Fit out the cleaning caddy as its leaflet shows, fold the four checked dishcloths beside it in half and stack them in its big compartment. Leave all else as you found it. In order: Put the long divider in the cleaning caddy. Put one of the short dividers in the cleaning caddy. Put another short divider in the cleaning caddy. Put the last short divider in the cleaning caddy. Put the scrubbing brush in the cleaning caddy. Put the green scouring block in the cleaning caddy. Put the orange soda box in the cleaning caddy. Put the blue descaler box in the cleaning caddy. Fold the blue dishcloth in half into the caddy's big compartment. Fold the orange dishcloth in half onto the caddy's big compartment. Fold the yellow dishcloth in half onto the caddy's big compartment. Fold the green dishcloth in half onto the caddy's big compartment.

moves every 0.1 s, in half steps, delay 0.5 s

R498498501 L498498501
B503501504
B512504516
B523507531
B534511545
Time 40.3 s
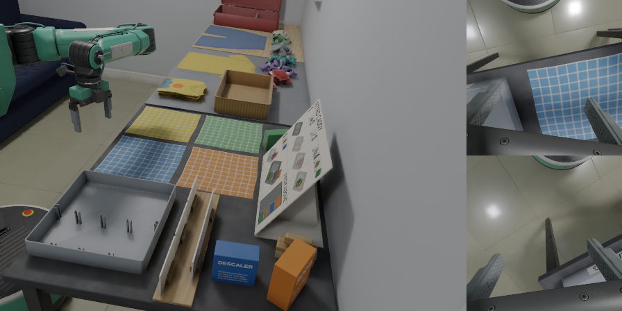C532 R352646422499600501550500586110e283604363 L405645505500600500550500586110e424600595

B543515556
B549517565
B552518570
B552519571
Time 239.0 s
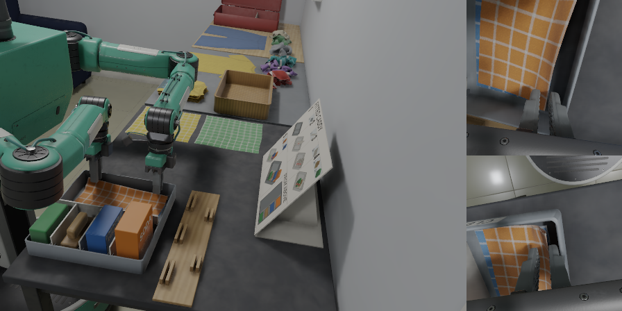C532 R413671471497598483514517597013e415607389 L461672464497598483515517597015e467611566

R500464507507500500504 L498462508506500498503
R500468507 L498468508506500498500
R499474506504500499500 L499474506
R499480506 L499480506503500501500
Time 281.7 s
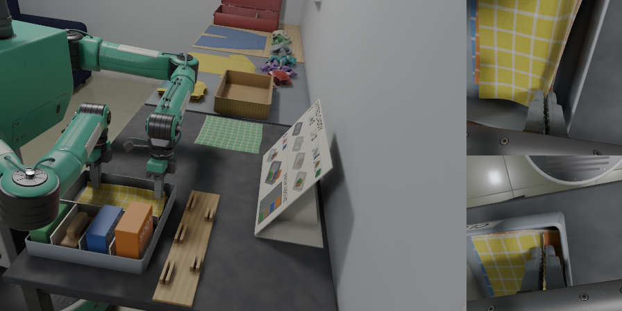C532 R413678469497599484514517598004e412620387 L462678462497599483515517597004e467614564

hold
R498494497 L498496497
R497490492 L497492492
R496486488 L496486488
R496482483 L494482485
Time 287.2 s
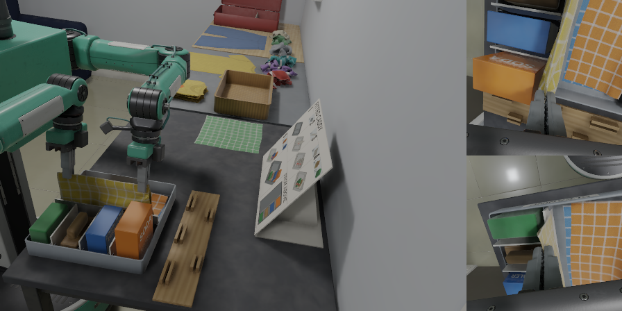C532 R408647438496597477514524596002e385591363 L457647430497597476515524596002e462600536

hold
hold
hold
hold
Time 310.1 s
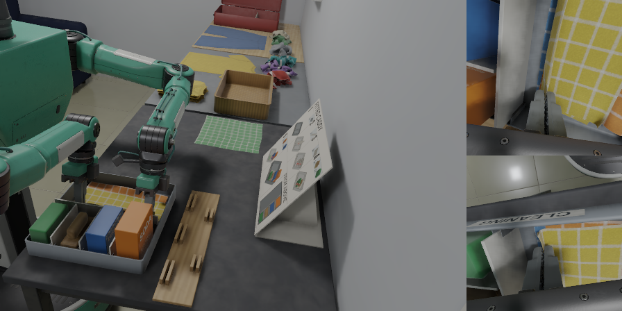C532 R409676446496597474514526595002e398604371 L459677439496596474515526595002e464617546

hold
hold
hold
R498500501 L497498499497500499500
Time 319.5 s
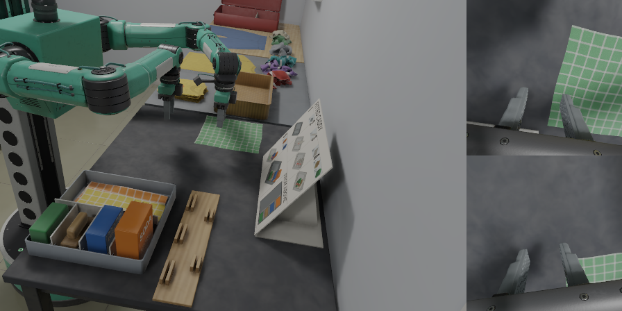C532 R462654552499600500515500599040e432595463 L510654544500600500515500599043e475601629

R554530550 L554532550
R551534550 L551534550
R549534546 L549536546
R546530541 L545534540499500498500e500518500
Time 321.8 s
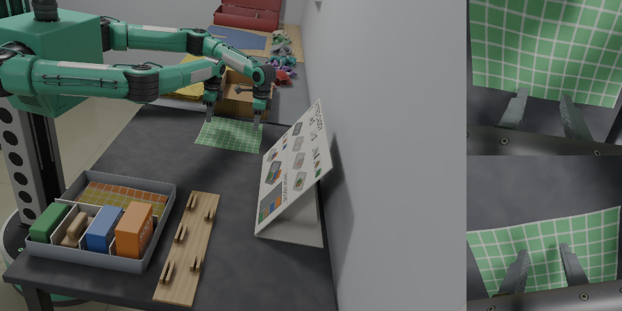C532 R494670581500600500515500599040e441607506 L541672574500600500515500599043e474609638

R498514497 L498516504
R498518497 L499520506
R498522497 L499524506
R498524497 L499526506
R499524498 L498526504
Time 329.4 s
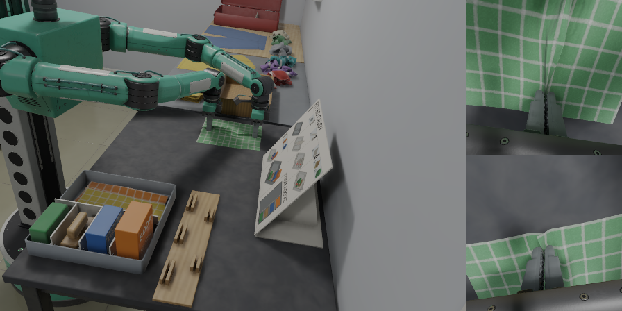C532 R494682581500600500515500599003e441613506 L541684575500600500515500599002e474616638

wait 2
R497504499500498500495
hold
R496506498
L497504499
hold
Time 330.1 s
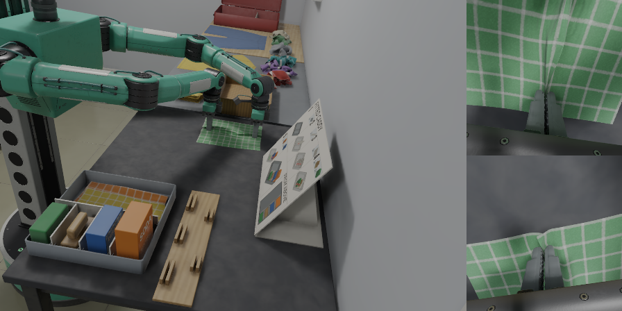C532 R494682581500600500515500599003e441613506 L541684575500600500515500599002e474616638

hold
R497504499 L499506498
hold
hold
hold
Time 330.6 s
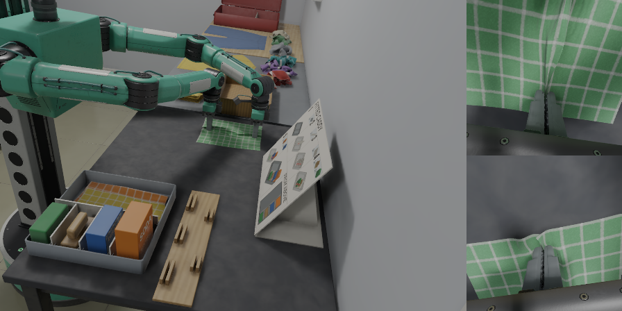C532 R494682581500600501515499599002e441613506 L541684575501600500515500599002e474616639

R496498498 L497500499
R496492498 L497492499
R497482499 L497482499
R497470499 L496470498
R496462498 L496460498
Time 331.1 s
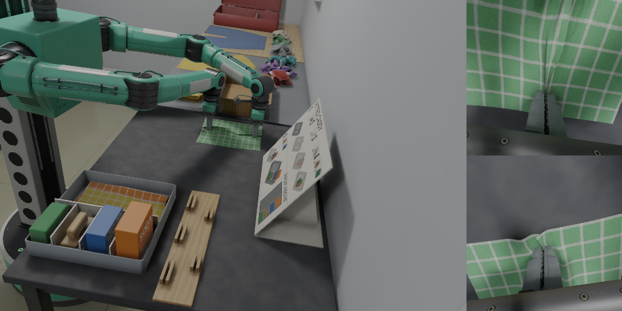C532 R494682581500600500515500599002e441613506 L541684575500600500515500599002e474616638

R496458498 L497456499
R496454498 L497452499
R497450499 L497450499
R496448498 L497448499
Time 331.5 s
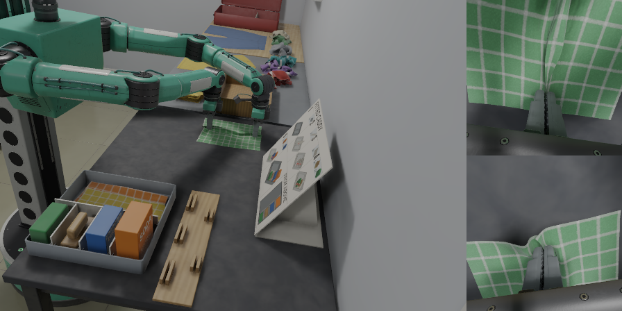C532 R494678581500600500514500599002e441611506 L541680575500600500515500599002e474615639

R496448498 L497448499e503474493
R497450499 L497448499e502474492
R497450499 L496448498e500476493
R496450498 L496452498
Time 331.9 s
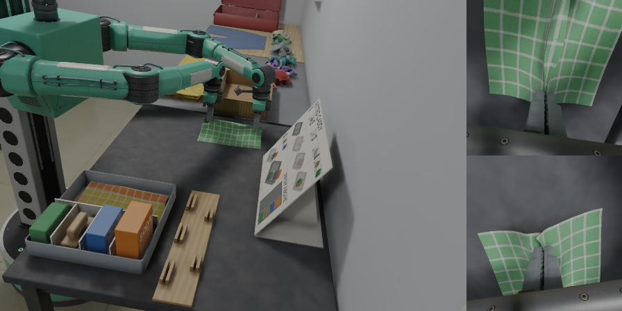C532 R494669581500600500514500599002e441606505 L541671575500600500515500599002e474610640

R498448497 L497448499
R499448498500502500500 L497448499
R497450499 L497448499
R497452499 L496452498
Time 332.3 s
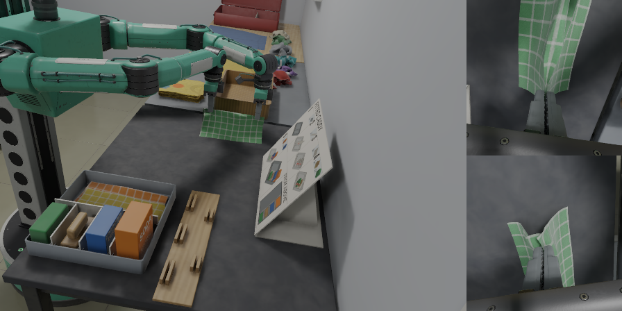C532 R494657581500600500514500599002e441600505 L541659575501600500515500599002e474605640

R496456498 L496454498
R496462498 L496462498
R496470498 L497468499
R497476499 L497476499
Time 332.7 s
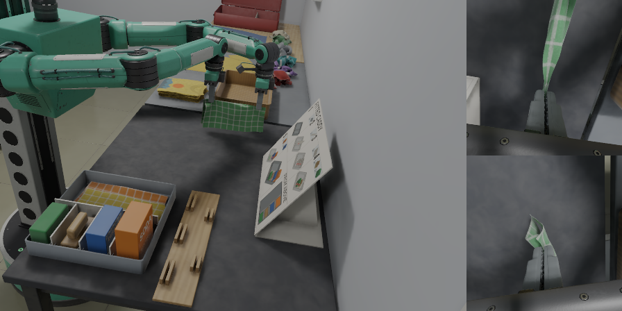C532 R494646581500600500515500599002e440595505 L541648575500600500515500599002e474600640

R497482499 L497482499
L496490498
hold
hold
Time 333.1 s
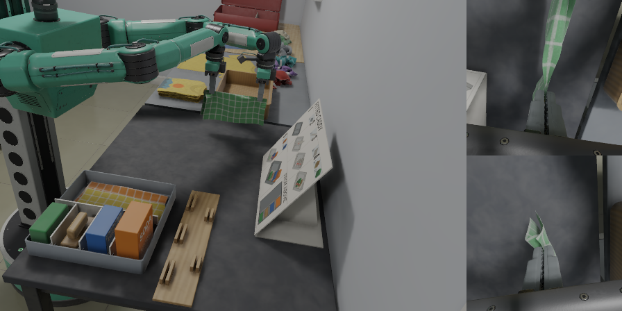C532 R494639580500600500515500599002e440591506 L541641575500600500515500599002e473597639

L497498499
hold
hold
hold
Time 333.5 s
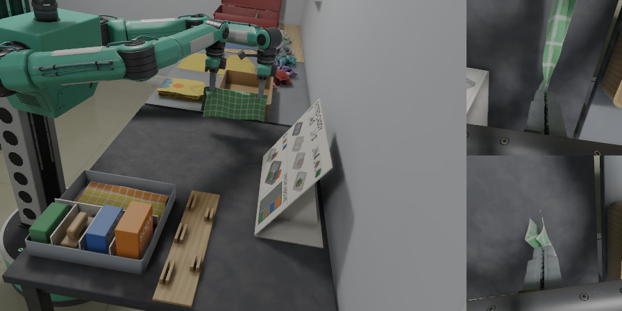C532 R494637581500600500515500599002e439590506 L541639575500600500515500599002e473596639

hold
B500499500
B501491500
B503478500
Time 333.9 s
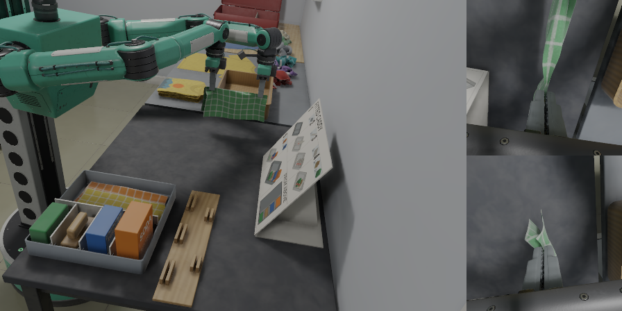C532 R494637581500600500515500599002e439590506 L541639575500600500515500599002e473596639

B504465501
B505454501
B506445500
B507440500
R497498499 B507439501
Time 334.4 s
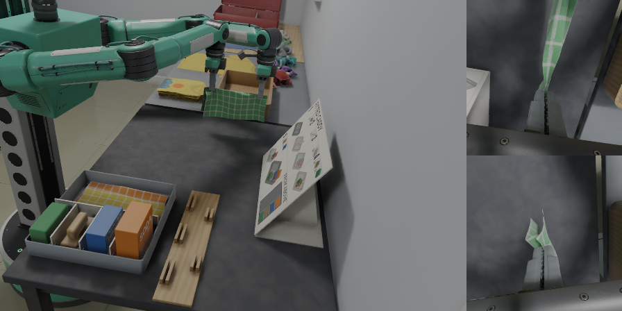C532 R493638575500600500515500599002e439590502 L540639570500600499515501599002e473596634

B507440501
B506444500
B505452500
B504463500
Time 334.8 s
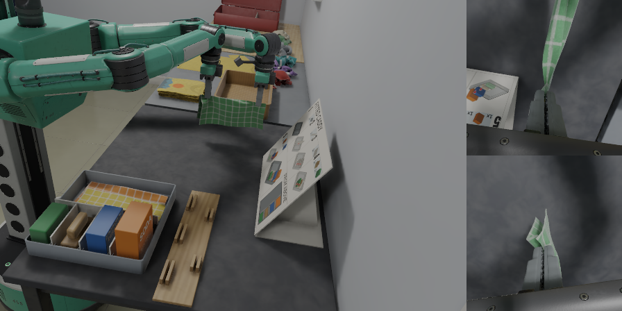C532 R489637550500600501515499599002e435590479 L536639545500600500515500599002e469596612

B503475500
B502488500
hold
hold
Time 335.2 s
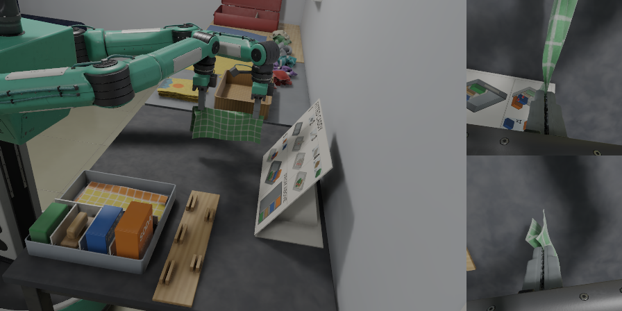C532 R486637530500600501515499599002e431590456 L532639525500600500515500599002e465596589

hold
hold
hold
hold
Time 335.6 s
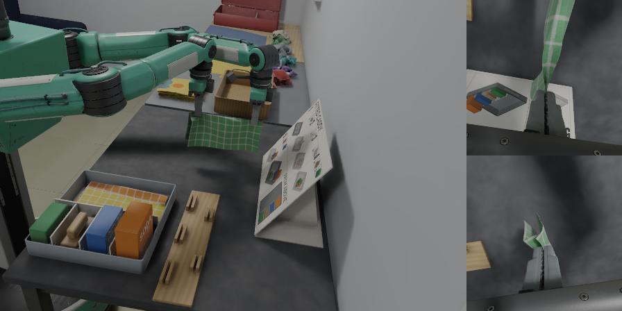C532 R485637523500600501515499599002e430590449 L532639518500600500515500599002e464596582

hold
R492498496 L493498497
R488498489 L488496489
R483496483 L482496481
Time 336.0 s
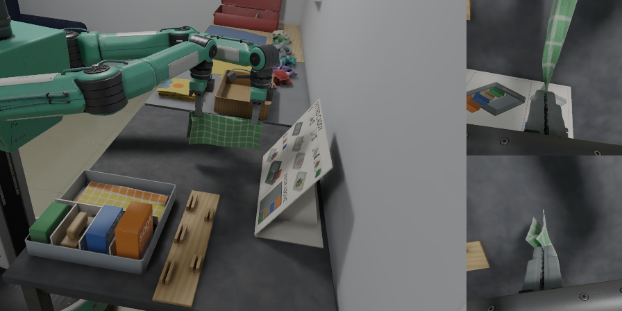C532 R485637523500600500515500599002e430590449 L532639519500600500515500599002e464596582

R479496476 L479496476
R472498471 L473496472
R469498466 L467496467
R463496460 L463496460
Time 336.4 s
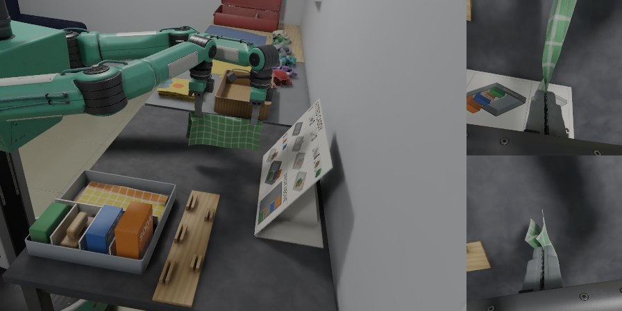C532 R484637523500600500515500599002e430589447 L531639518500600500514500599002e464596582

R459496455 L459496455
R457496452 L456494450
R453496450 L455494449e503492473
R452496448 L452494448
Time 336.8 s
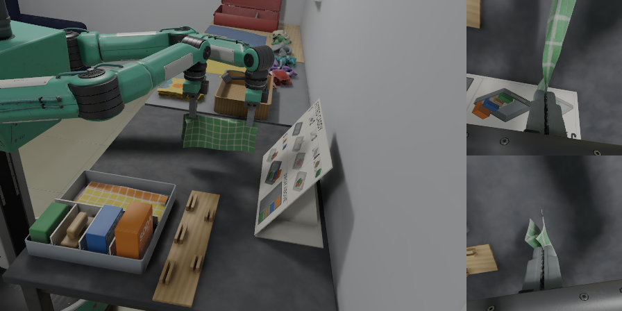C532 R479637517500600500515500599002e430589439 L526639512501600500514500599002e464596581

R452496448 L452494448
R453496450 L452496448
R453496450 L450498449
R450498449 L451498451
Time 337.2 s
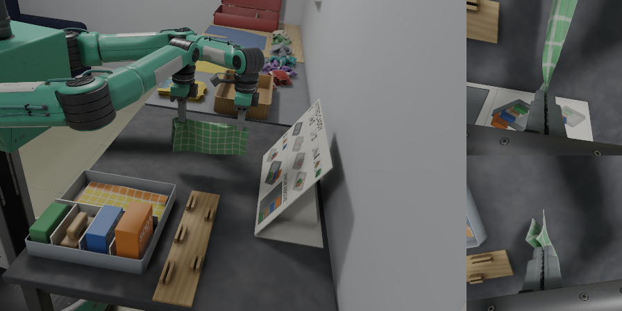C532 R468637506501600500515499599002e428588425 L516638500501600500514500599002e464595578

R450498452 L450498452
R448498453 L449498450
R448498453 L450498452e501496463
R450498452 L450500452501500502500e498490462
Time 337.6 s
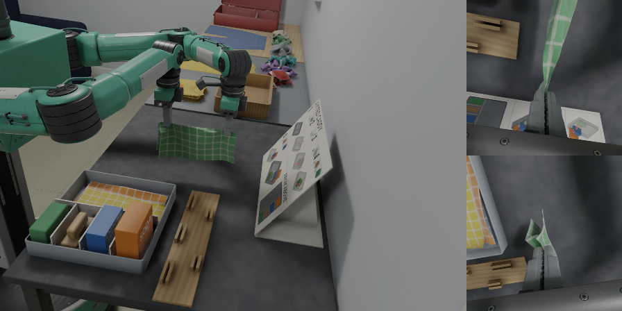C532 R459636495501600500515500599002e424588412 L506638489501600500514500599002e465595573

R451498454 L450498452e498496462
R451498454 L450498452
R451498454 L451498454
R448500453e463500450 L451500454
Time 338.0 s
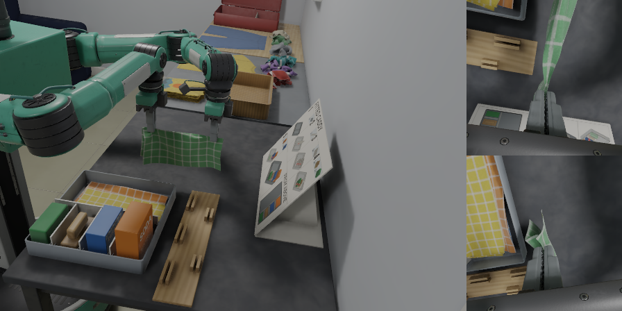C532 R448637485501600500515500599002e418588400 L495638479500600500514500599002e465595566

R448498453 L450498452
R451498454 L448498453
R451498454 L449498455
R449498455 L451500454e492496457
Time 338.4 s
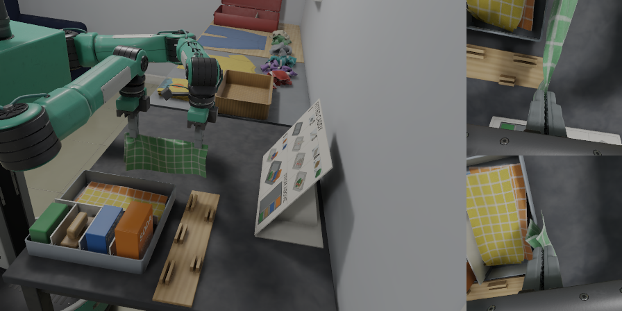C532 R437637474501600500515500599002e412589388 L485638468500600500514500599002e464594559

R449498455 L451500454
R449498455 L451498454
R451500454 L451498454
R454500454e444504458 L453500453
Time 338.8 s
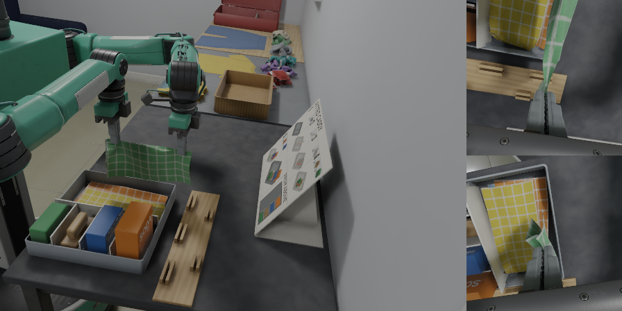C532 R428637465501600500515500599002e403589377 L475638459500600500514500599002e463594550

R455502453 L455504453
R463510453 L463510453
R473518453 L473518453499500498500
R484524460 L484524460e485508457
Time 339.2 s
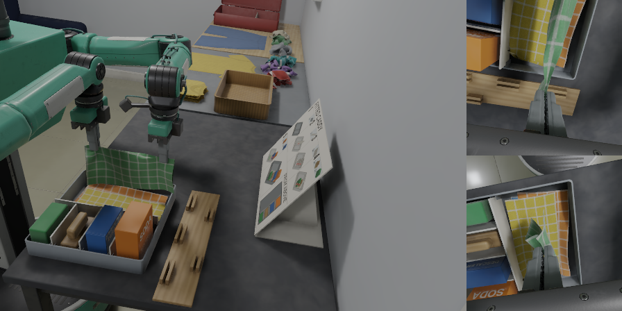C532 R417637455501600500515500599002e392590367 L465638448500600500514500599002e461593540

R492528467 L493526468
R495528479 L495526479
R496524488 L496526488
R498520494 L498520494
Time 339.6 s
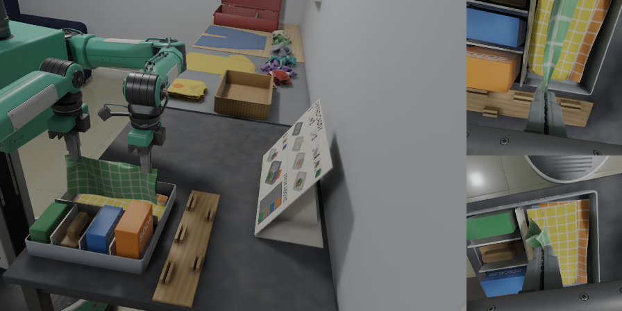C532 R409640443500600500515499599002e379593358 L457641436500600500514500599002e458594529

R498514497 L501512497
R499506498 L499506498
hold
hold
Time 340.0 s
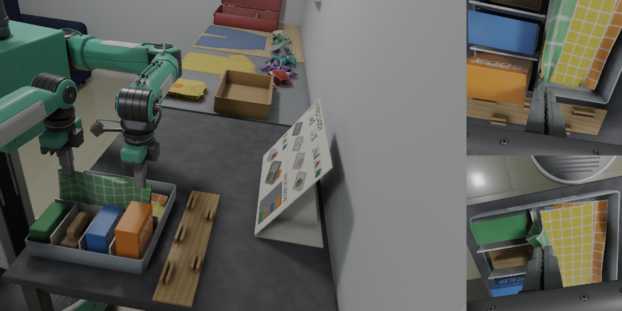C532 R408645439500600500515500599002e372598355 L456646431500600500515500599002e456597524

hold
hold
hold
hold
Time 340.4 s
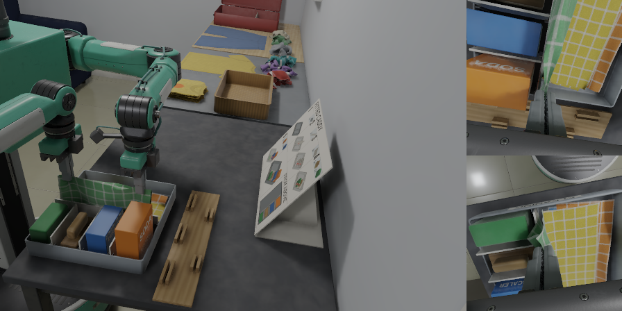C532 R408647438500600500515500599002e371599354 L456648431500600500514500599002e456598523

hold
R498498504
R499498506 L500498507
R500498507
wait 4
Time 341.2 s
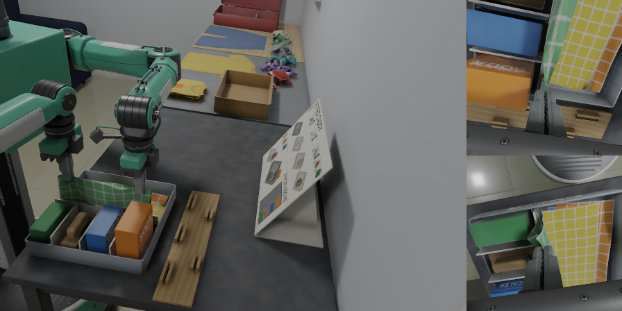C532 R408647438500600500515500599002e372599354 L456648431500600500515500599002e456598524

hold
hold
R498502504 L499502506
R498508504 L499506506
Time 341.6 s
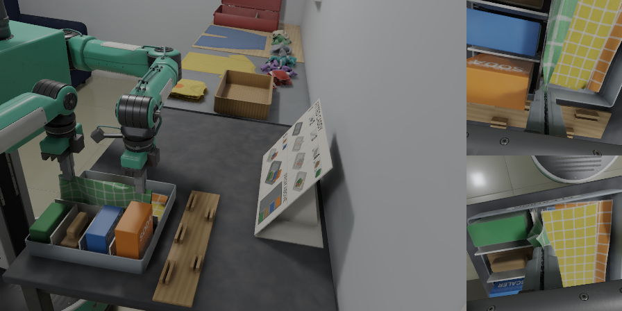C532 R408647438500600500515500599002e372599354 L456648431500600500514500599002e456598524

R499512506 L499510506
R498514508 L500514507
R499516513 L500516514
R500518517498500501500 L501518519
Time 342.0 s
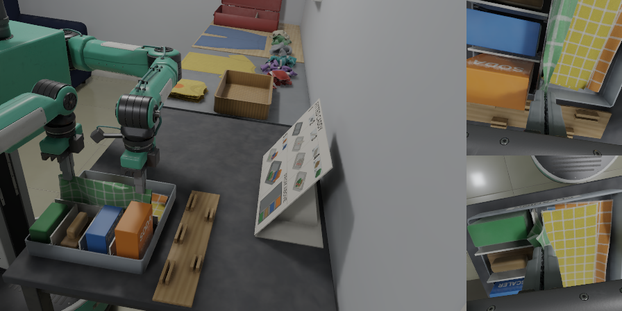C532 R408648438500600500515500599002e372599355 L456649431500600500514500599002e456598524

R502518520496500501500e529502514 L502516520497500499500
R502516523496500501500e532496519 L502516520496500501500
R502514523496500501500e532502519 L502516523494500502500e513510525
R500516522496500501500 L500516522494502502500
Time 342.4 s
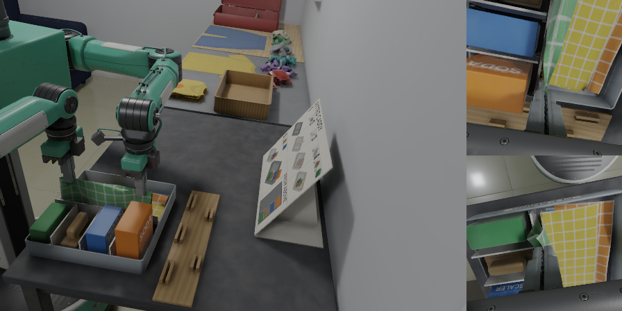C532 R408651440500600500515500599002e374601355 L456652433500600500514500599002e457600526

R500516522493500500500 L502514520493500500500
R500516522491500501500 L502516520493500500500
R502516520491500501500 L502516520491500501500
R501516519493500500500 L502516520491500501500
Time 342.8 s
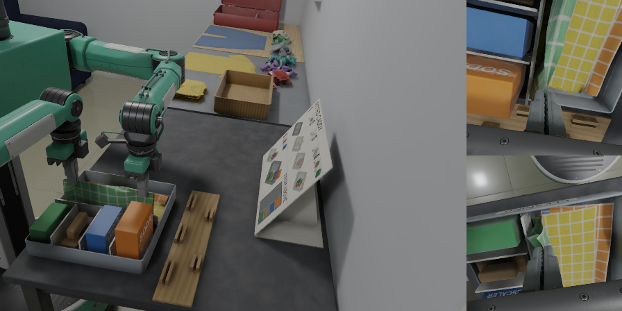C532 R409655443499600497515503599002e381601359 L457656436500600498514502599002e459603531

R500514517493500500500 L500512517493500500500
R500510514 L500510514496500501500
R501508512496500501500 L501508512496500501500
R498506508 L501506509
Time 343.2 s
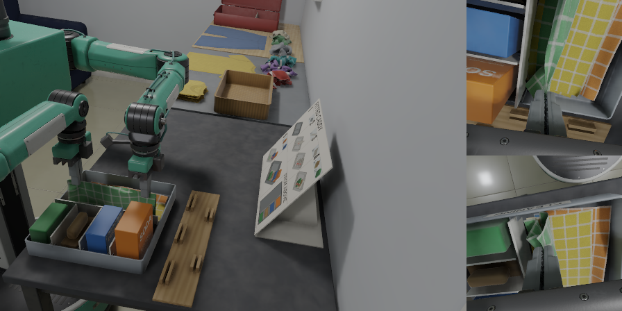C532 R409659448499600491515509599002e389602364 L458660441499600491515509599002e462605538

R499502506 L499502506498500501500
hold
hold
hold
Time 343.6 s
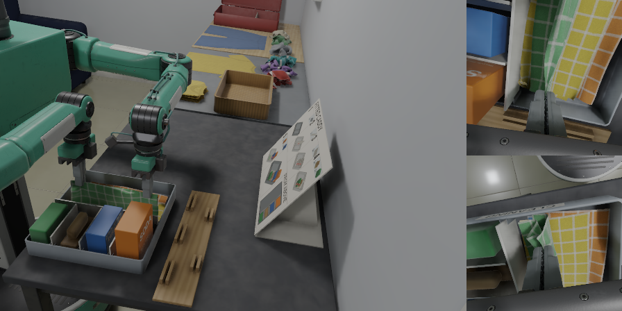C532 R410662451498599487515513598002e394603368 L458663444498599487515513598002e463608543

R499500506498500501500 L501500504
R500504510 L500502507
R500506514 L501506512
R500508517 L500508514497500499500
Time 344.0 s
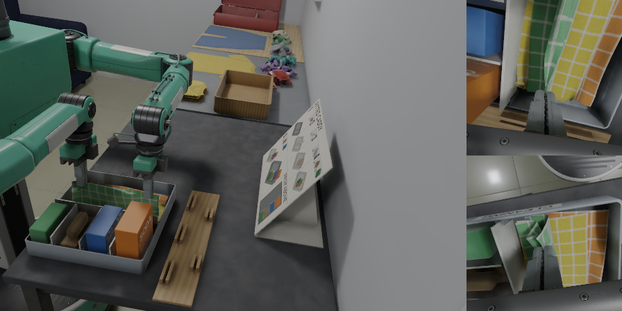C532 R410662451498599487515513598002e395603368 L458663444498599487514513598002e463609544

R499512520 L501510516
R502514523497500499500 L501514519
R503514525 L501516519
R503516525 L502514520497500499500
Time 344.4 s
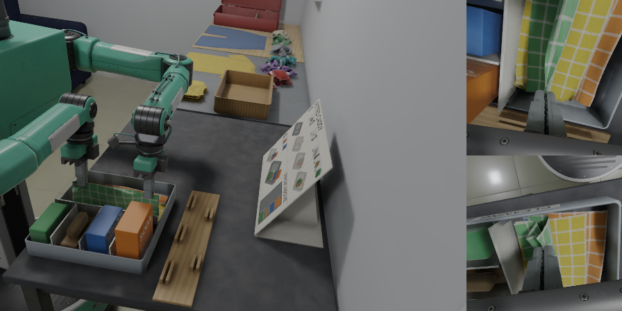C532 R410663453498599486515514598002e397604370 L458664445498599487515513598002e464609545

R502516523498500501500 L503514522
R500514524 L502514520
R501514526e523506526 L502514520498500501500
R503516525e521504524 L500514522
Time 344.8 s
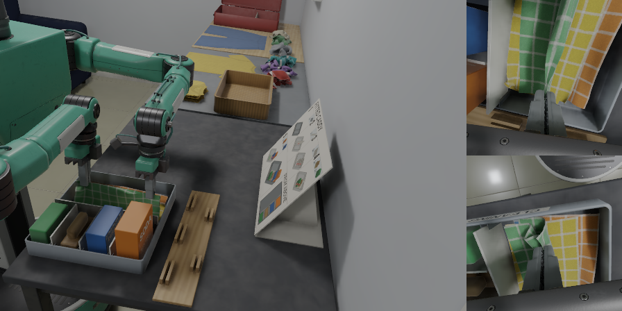C532 R411666457498599485515515598002e402606374 L459667449498599486515515598002e464611549

R503514525e518510522 L502514523
R500514524497500499500 L503514522
R500512522 L501512519e501500516
R500510517 L501510516497500499500
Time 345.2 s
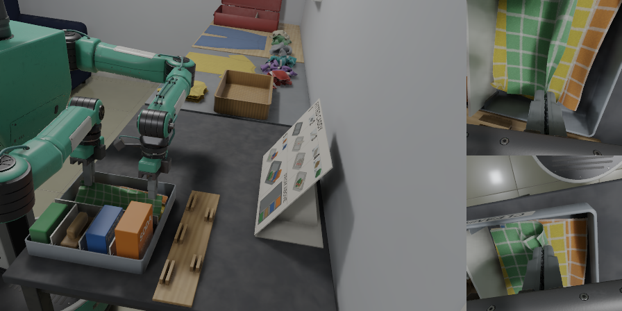C532 R412670462498599484515516598002e407608380 L459671453498599484515516598002e465614554

R499508513 L500506510
R498506508 L500504507
hold
L499500503
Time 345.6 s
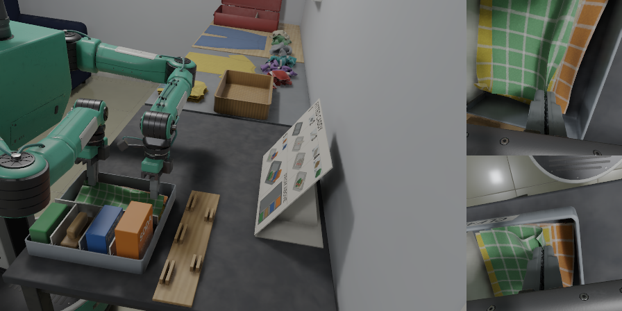C532 R413673467498598483514517597002e412610385 L460674457497599484515516598002e465615558

R498498501
L498498501
hold
hold
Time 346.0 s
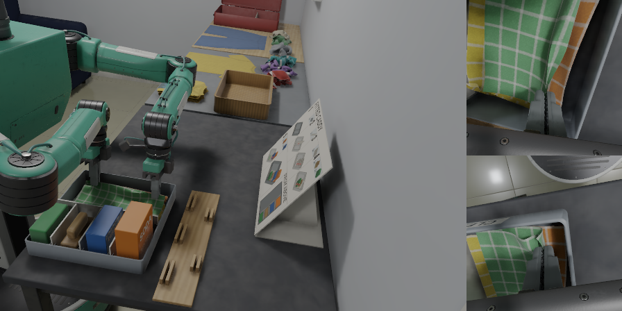C532 R413675468498599483515517597002e413611387 L460676459498598483515517597002e465616561

hold
hold
L499498498
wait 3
R497498499500500500510 L498498501500500500510
R497498499500500500505 L498498501500500500505
L498498501500500500505
